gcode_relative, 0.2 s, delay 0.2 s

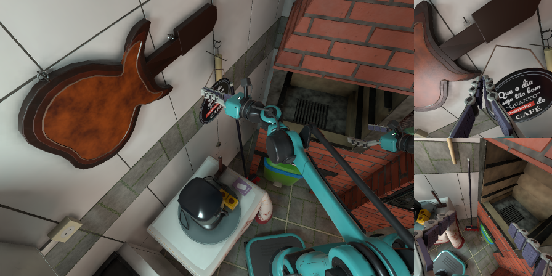R 504 -225 1405, 69 36 -63, 40 -91 -8, 116. L 615 404 1666, 69 70 -16, 64 -70 -30, 2. Camera 57 427 2293, 51 0 -86, -12 -99 -7

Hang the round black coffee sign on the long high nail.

T1 G91 G1 X0.2 Y-0.2 Z-0.1
T2 G91 G1 X30.6 Y-25.3 Z-20.2 A-0.2 B-0.5 C-0.2 S0.0
